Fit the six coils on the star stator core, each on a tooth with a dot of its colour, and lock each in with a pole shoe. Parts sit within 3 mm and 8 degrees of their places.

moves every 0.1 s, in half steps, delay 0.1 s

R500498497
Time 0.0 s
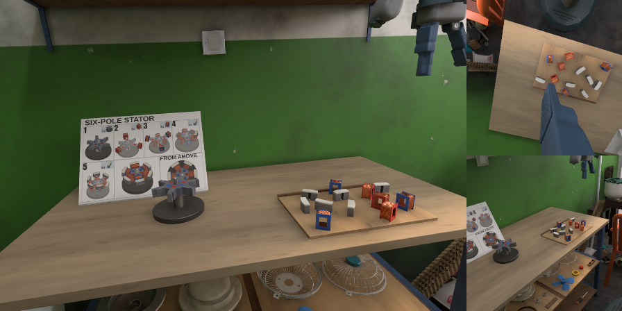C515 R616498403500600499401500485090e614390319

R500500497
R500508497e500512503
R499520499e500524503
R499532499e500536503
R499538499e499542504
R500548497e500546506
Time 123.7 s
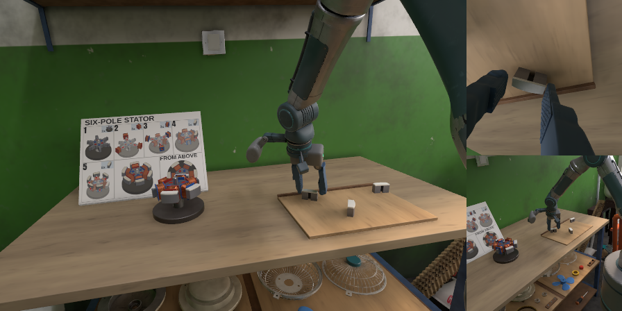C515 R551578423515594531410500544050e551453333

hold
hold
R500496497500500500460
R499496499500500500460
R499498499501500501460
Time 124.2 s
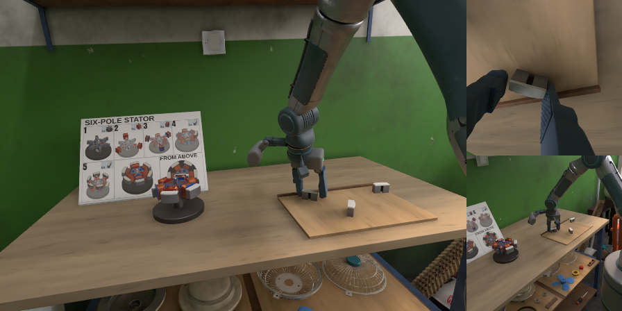C515 R551580423515594531410500544050e551454334

R500498497501500501490
R500494497500500500490
R501480499500500500490
R500458500
R500440497
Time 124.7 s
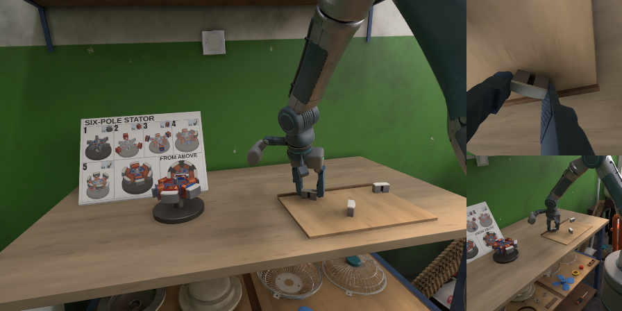C515 R551579423515594531410500544043e551453334

R500432497
R501440499
R501454499
R500476500
hold
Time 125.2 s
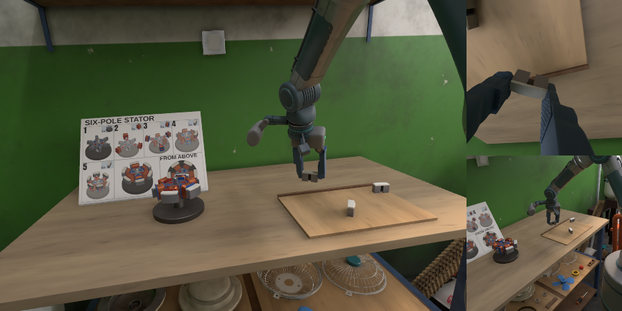C515 R551565423515594531410500544043e553448326

hold
R500496497
R496496496500498500500
R473494495497490500500
R446490496497480500500
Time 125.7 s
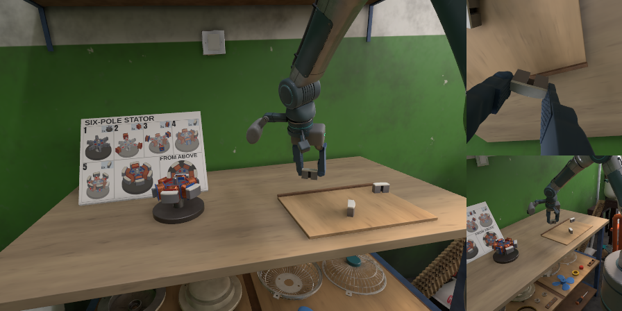C515 R551563423514594531410500543043e552448326

R422488497497472503500
R411486497497468503500
R407486496497466503500
R405486494499466504500
R405484494499464504500
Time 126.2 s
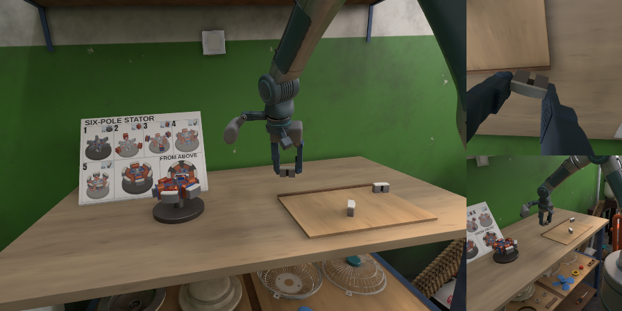C515 R534561423507595531403500523043e547448325

R407484496499464504500
R405486497500466503500
R404486496500466503500
R404486496500464503500
R407484496500464503500
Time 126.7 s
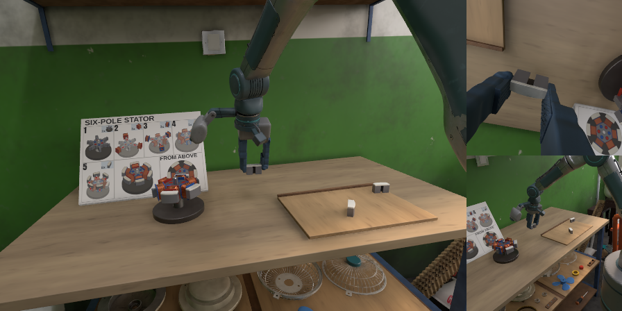C515 R508558423495595531400498491043e540450325

R407484496501466501500
R405484494501466501500
R405486494501464501500
R407486496501464501500
R407484496501466501500
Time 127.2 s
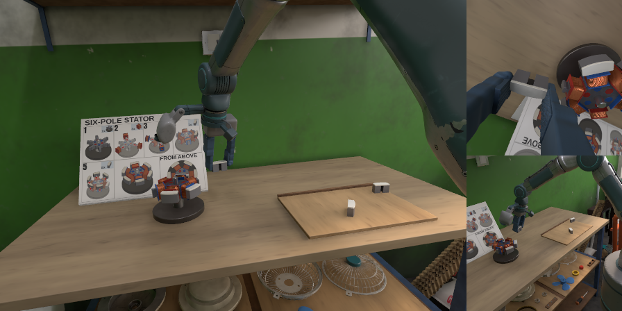C515 R483555422485595528409497459043e531454328

R405484494501466501500
R405484494503464500500
R405486494503464500500
R405486494503466500500
R411492494503468503500
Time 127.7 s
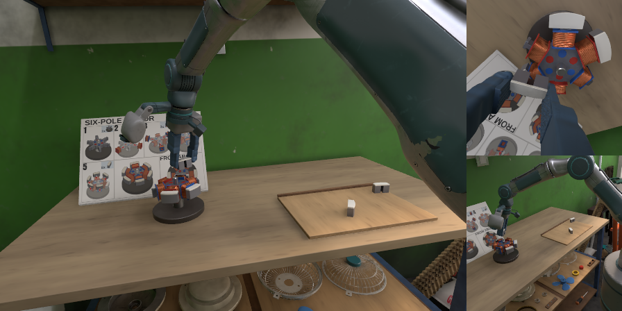C515 R454552421476595522429499429043e521461332

R427510496503474503500
R449530496503480503500
R473540498501488501500
R493536498
R501520499
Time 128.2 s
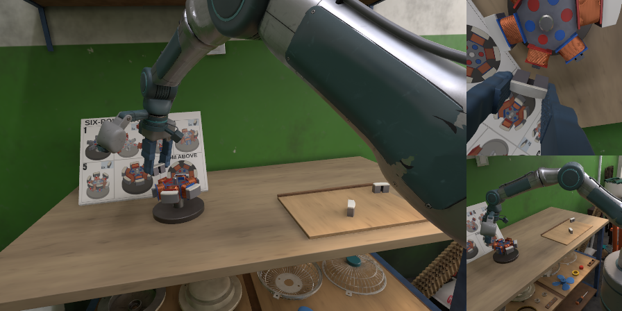C515 R437557421471594518446499416043e512471336

hold
hold
R506496497
R509498494
R510498493501500501500
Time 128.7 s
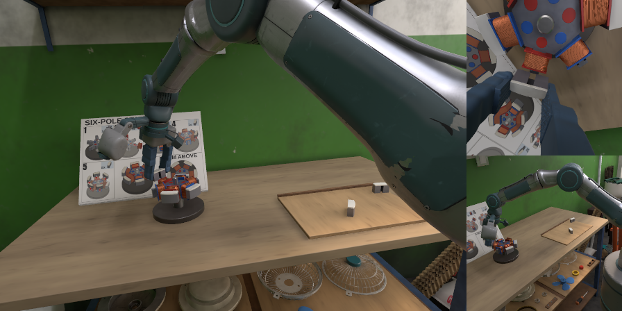C515 R437560421471594518446499416043e511471337

R509498494
R506504494
R503512497
R503518497
R503520497
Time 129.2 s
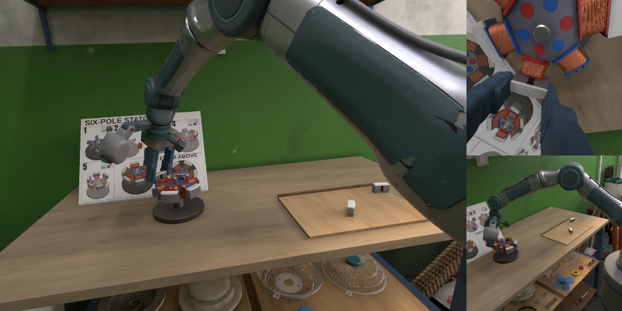C515 R438562420471594518446499416043e512470336

R501520499
R501518499
R504510499
hold
hold
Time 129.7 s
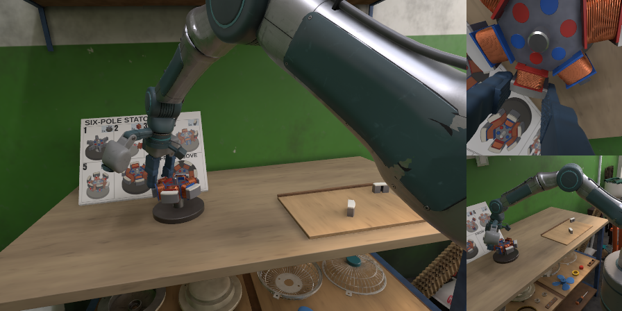C515 R438567420471594518446500416043e511472337

R501500499500500500510
R501500499500500500507
hold
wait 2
R501494496
R500490494
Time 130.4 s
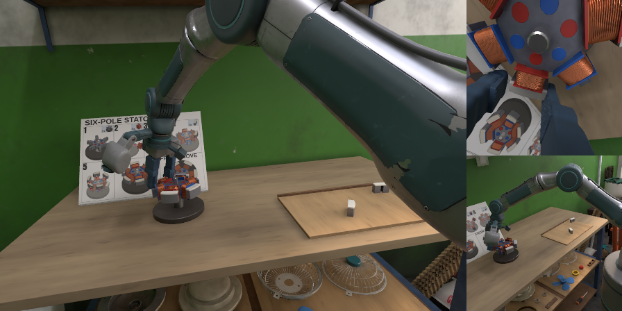C515 R438567420471594518446500416050e511472337

R500470494
R501446496
R513424496
R531422492501500499500
R564446485504500496500
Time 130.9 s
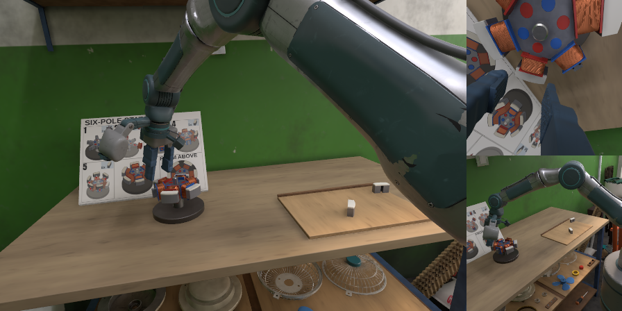C515 R439558419471594518446500416050e513468335

R595480477506500492500
R612500475504500490500
R614504473504498490500
R612504475504498490500
R612504475504500490500
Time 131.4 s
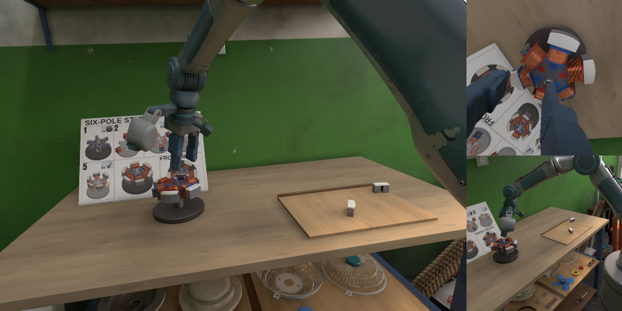C515 R459552414475594522447506416050e526455325

R612504475504500490500
R614506473504498493500
R614506473504498493500
R612504475
R612504475500500494500
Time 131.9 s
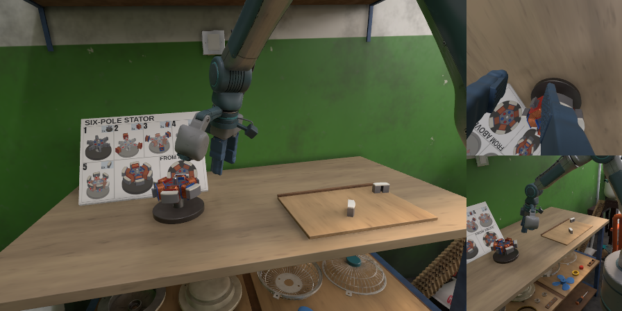C515 R488554408481595526449513415050e540445316

R612506475499498496500
R611506473
R611504473499498499500
R611504473497498500500
R611506473496498501500
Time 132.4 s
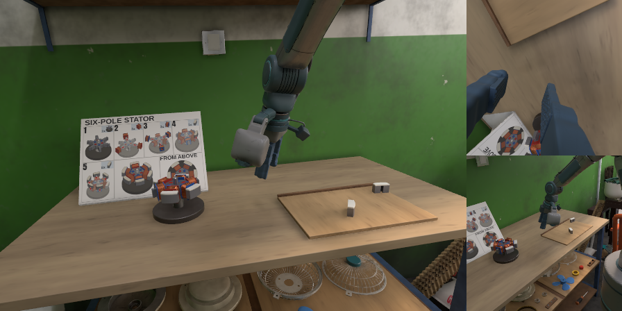C515 R520556400483595526451515414050e551440307

R611506473494496503500
R609506472494496506500
R609506472494496506500
R611506473494496506500
R609506472494498506500
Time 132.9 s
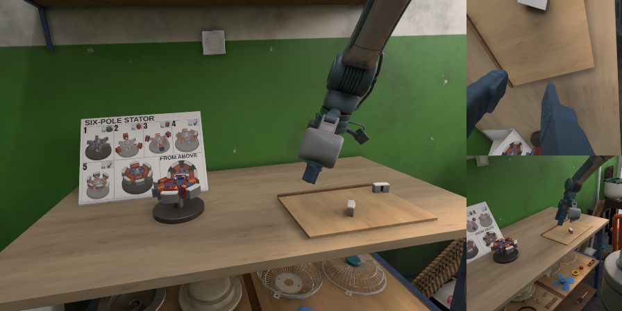C515 R549558393477595522453509412050e561438303

R608508473493498507500
R599518476491496506500
R587532480493496504500
R550546491
R513548499497500500500
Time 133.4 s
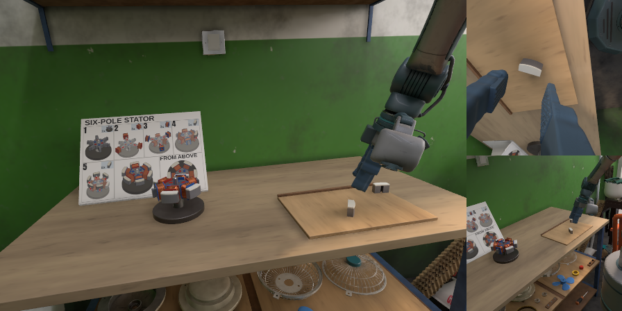C515 R576562386469594516456501410050e571440307

R494532503499500499500
hold
hold
hold
hold
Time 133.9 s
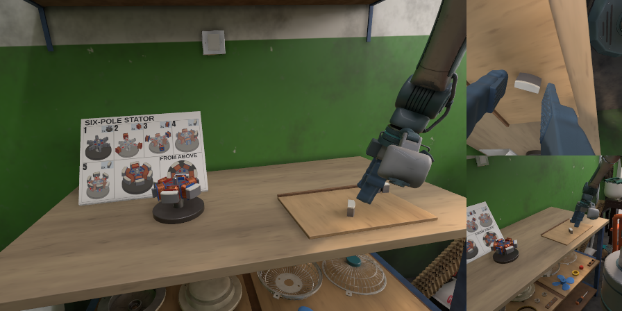C515 R577569387469594515456500410050e574442313

R499498499
R496498499
hold
R496498499
hold
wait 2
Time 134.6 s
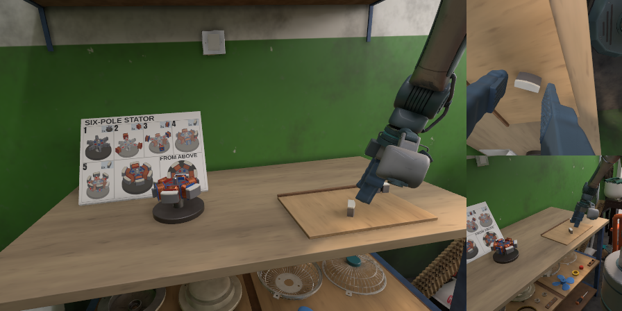C515 R577569387469594515456500410050e573442313

R493512504
R486528508
R484536510500502500500
R486534505
R487530504
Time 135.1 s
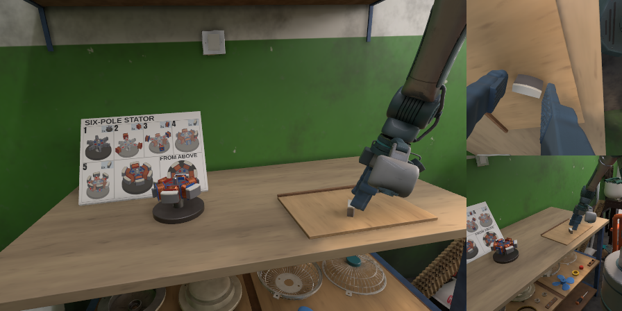C515 R574575389469594515456500410050e574444317

R489528503
R493516501
hold
hold
R499498499500500500460
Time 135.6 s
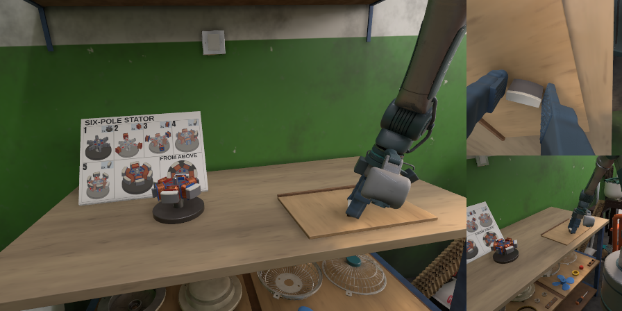C515 R573580389469594515455500410050e574447321

R499498499500500500460
R499498499500500500460
hold
hold
hold
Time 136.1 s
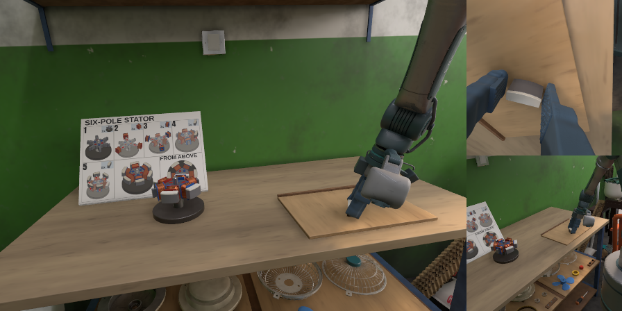C515 R573581390469594515455500411046e574447322

R499498499500500500490
R499498499500500500490
R499494499500500500490
R500478497
R500458497
R499440499
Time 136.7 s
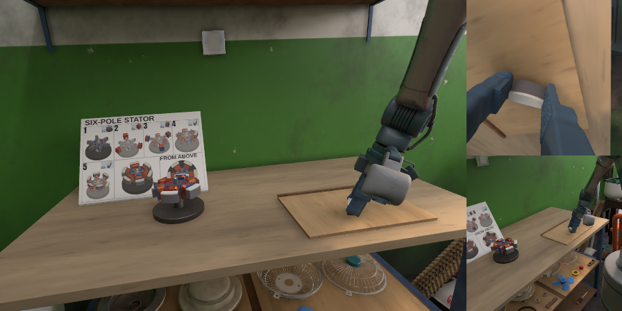C515 R573578389469594515455499411043e574446321

R497434497
R499440499
R499454499
R499474499
R499490499
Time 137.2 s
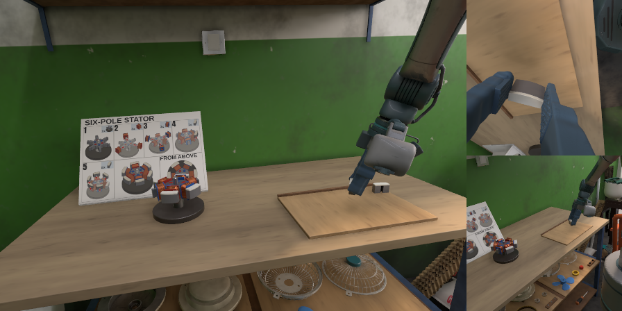C515 R573565389469594515455500411043e571442311

hold
hold
R473492507507494496500
R446488516511486489500
R419484523514480483500
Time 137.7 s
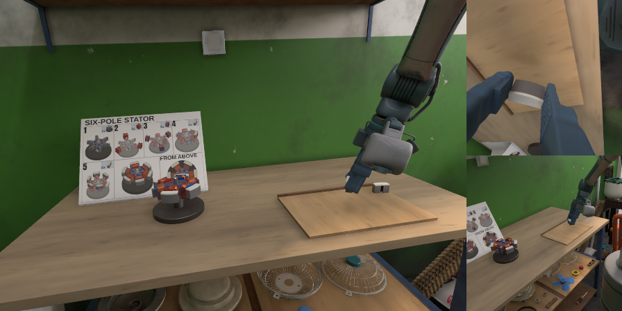C515 R571564390470594516457501410043e570441310

R405484528514476483500
R396480531514474483500
R395480532513474485500
R395480530512474486500
R396482531507472487500
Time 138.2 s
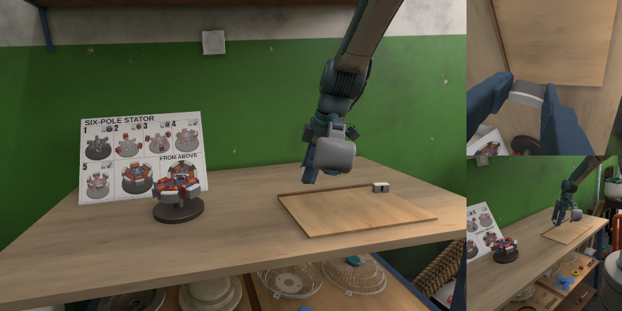C515 R547560398481596522479518404043e560440308

R395482530503472489500
R395482530499472493500
R396480528496470496500
R398480527492470500500
R399482525487470504500
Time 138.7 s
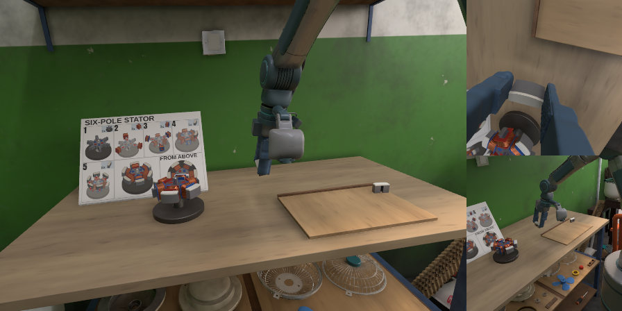C515 R516555407485597517509519402043e549443316

R402484525484472507500
R408484523483472511500
R411484520481472512500
R413486520481474515500
R416492520484476515500
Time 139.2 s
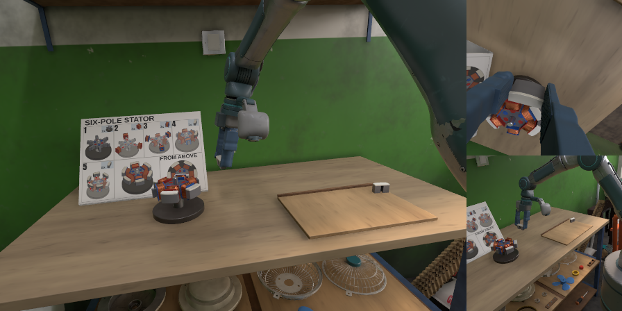C515 R491552414477597497534505406043e539454331

R432510516486480514500
R449530511489484511500
R473540507
R490536501
R503520497501500501500
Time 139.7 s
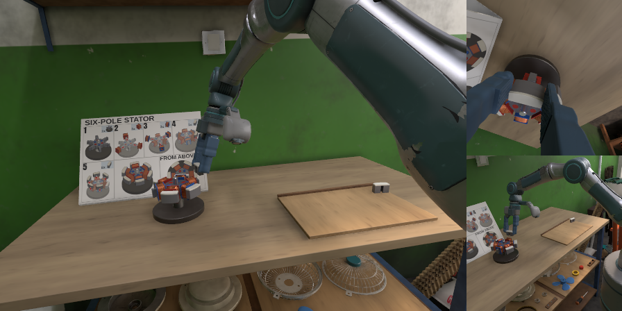C515 R477558418470594483546499411043e531468344

hold
hold
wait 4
R504496499
hold
hold
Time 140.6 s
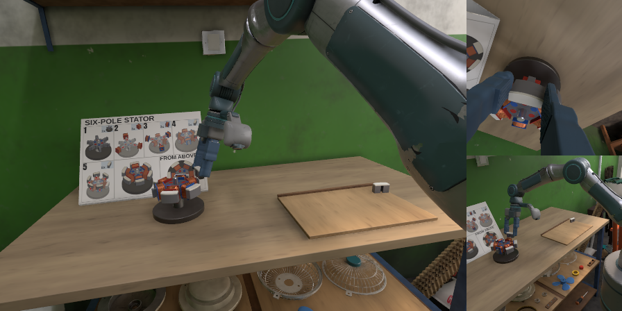C515 R477560418470594483547499411043e531468345

hold
R500498497
R497498497
R496500496
R496500496
R496500496
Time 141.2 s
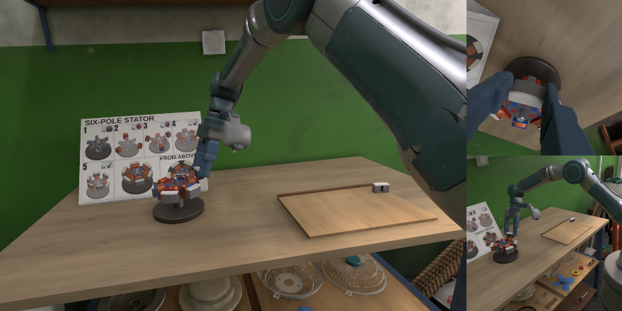C515 R476560417470594483546499411043e530468345

R496500496
R499504496
R501512499
R503518500
R503520497
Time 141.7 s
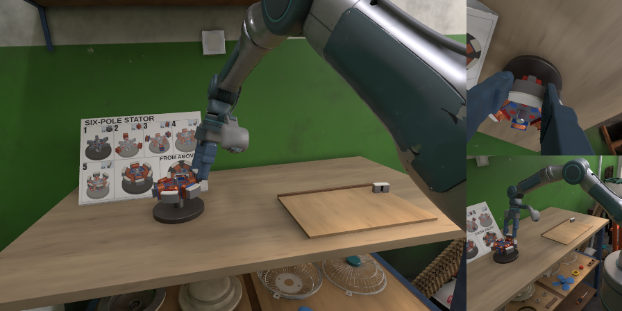C515 R475562417470594483547499411043e530469345

R503518497
R503518497501500501500
R503512497
hold
hold
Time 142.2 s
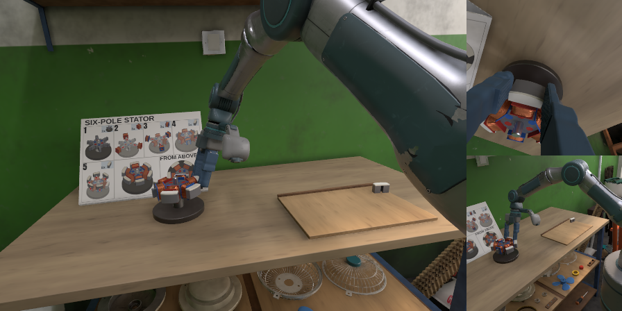C515 R475567417469594484546500411043e529470346

R503500497499500499510
R503500497499500499507
R501500499500500500500
hold
hold
hold
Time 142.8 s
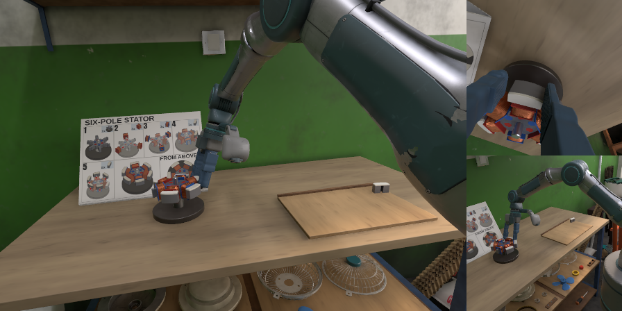C515 R475568417469594484546500411050e529470346

R503496497
R504494493501500501500
R504480493
R504456496
R507434499501502499500
R516420499501506499500
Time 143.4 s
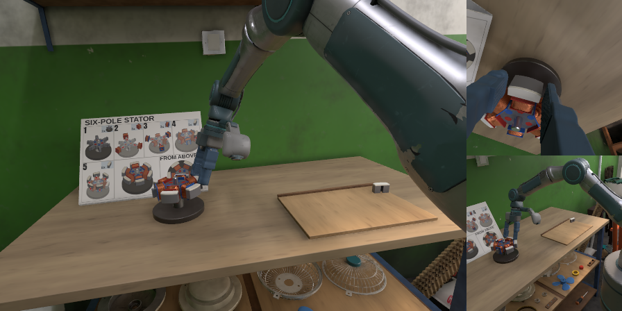C515 R476566416469594484546500411050e530468344

R535434499503514494500
R558464502504524490500
R571490501506532489500
R575498503507534490500
R578500503507534490500
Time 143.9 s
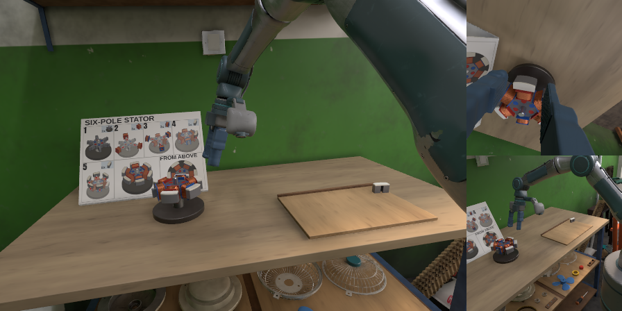C515 R486552417473596492531501405050e536459337

R578502503507534490500
R575504503509534492500
R575502503509534492500
R576502504509534492500
R575502503510534493500
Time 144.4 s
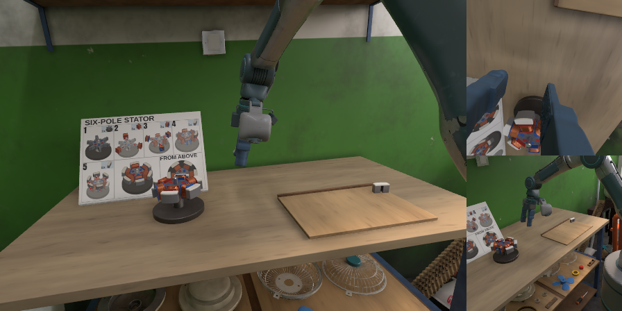C515 R504553418479598505503506400050e544452329

R576502501510534496500
R578500500509536497500
R579502501509536497500
R578502503508534500500
R581502503508534500500
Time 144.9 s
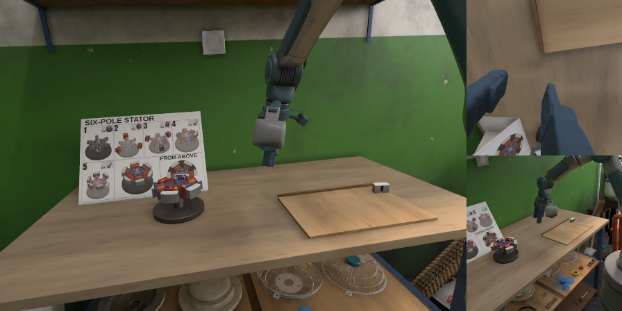C515 R527554418488597520468515407050e550447323

R582502501507536502500
R581502500506536503500
R582502501507536504500
R582502501506536506500
R581502500504536507500
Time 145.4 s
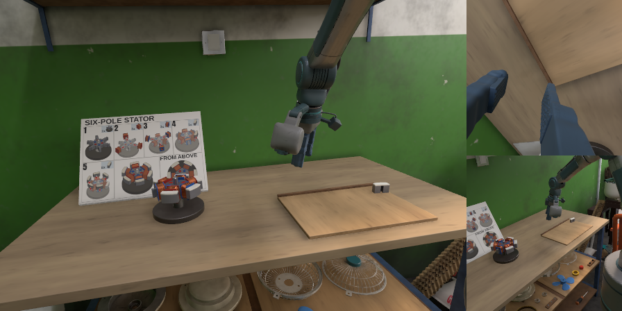C515 R548556419493595529439519423050e557444319

R582502501504536507500
R583504500501536507500
R583504500500536508500
R583502500501536510500
R582502498501536510500
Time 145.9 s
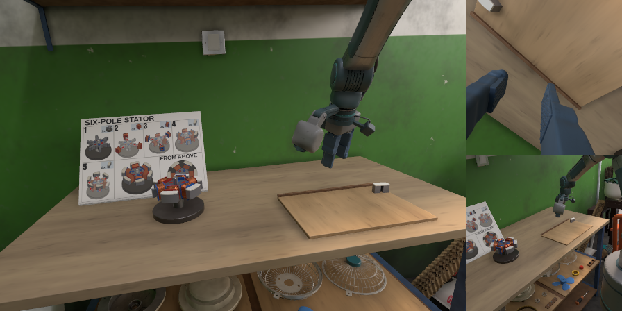C515 R570557420496594533416515448050e564444319

R582502498501536510500
R582504498501536510500
R583504500498536510500
R581510503498536510500
R579524507501534510500
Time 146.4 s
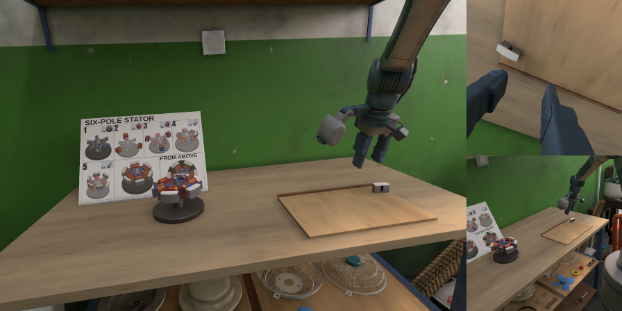C515 R592558420498594534402505479050e572446321

R562538512501528507500
R534546515500516503500
R510538513
R500516506501502499500
R499500499
